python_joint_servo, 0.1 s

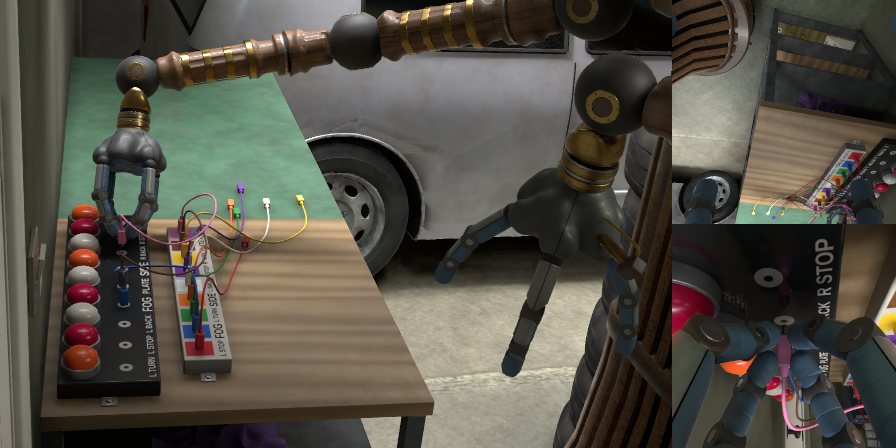R joints 45 69 -85 45 107 -74 -132, 843 -379 69, 10 56 -82, -59 70 41, 17, tips 0 -18 179, 17 0 179, 1 19 179, -19 -1 179. L joints 99 97 -84 143 -75 78 102, 395 367 322, 5 -20 -98, 53 83 -15, 195, tips 0 110 179, 110 0 179, 0 -110 179, -110 0 179. Torso joints 452. Base. Camera 892 1336 885, -23 -88 -42, -97 21 10
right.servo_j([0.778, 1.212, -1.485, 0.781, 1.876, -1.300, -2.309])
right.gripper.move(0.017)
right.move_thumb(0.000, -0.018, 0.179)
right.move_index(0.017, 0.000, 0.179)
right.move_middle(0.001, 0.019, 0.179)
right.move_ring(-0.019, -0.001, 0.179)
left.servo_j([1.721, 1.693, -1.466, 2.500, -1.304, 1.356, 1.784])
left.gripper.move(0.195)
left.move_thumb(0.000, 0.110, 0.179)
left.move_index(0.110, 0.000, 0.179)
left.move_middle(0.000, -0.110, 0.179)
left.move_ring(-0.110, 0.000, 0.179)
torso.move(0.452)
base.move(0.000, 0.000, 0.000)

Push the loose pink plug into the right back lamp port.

right.servo_j([0.773, 1.211, -1.484, 0.775, 1.876, -1.299, -2.311])
right.gripper.move(0.002)
right.move_index(0.018, 0.000, 0.179)
right.move_middle(-0.009, 0.005, 0.172)
right.move_ring(-0.005, 0.010, 0.171)
